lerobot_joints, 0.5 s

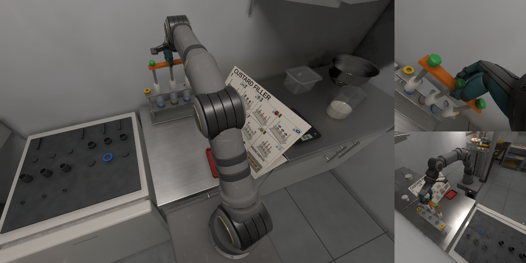R joints -9 30 -12 60 7 45 -2, 664 22 326, 16 0 -99, 99 -1 16, 19, tips 13 21 105, 21 53 106, 5 54 105. Torso joints 595. Base. Head -19 52. Camera 12 134 691, 59 -21 -78, -33 -94 0
{"j1.pos": -8.6, "j2.pos": 30.1, "j3.pos": -12.2, "j4.pos": 59.6, "j5.pos": 7.5, "j6.pos": 44.5, "j7.pos": -2.0, "grip.pos": 24, "thumb_x.pos": 12.8, "thumb_y.pos": 21.4, "thumb_z.pos": 104.5, "index_x.pos": 20.9, "index_y.pos": 52.6, "index_z.pos": 106.1, "middle_x.pos": 5.2, "middle_y.pos": 54.0, "middle_z.pos": 105.4, "t1.pos": 595.0, "forward.pos": 0.0, "left.pos": 0.0, "turn_left.pos": 0.0, "pan.pos": -19.4, "tilt.pos": 51.5}

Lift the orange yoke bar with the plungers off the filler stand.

{"j1.pos": -14.7, "j2.pos": 7.5, "j3.pos": -13.4, "j4.pos": 101.6, "j5.pos": 0.9, "j6.pos": 25.7, "j7.pos": 1.3, "grip.pos": 5, "thumb_x.pos": 15.1, "thumb_y.pos": 37.4, "thumb_z.pos": 99.8, "index_x.pos": 19.1, "index_y.pos": 43.2, "index_z.pos": 103.1, "middle_x.pos": 4.9, "middle_y.pos": 48.3, "middle_z.pos": 103.3, "t1.pos": 595.0, "forward.pos": 0.1, "left.pos": -0.1, "turn_left.pos": 0.0, "pan.pos": -19.4, "tilt.pos": 51.5}
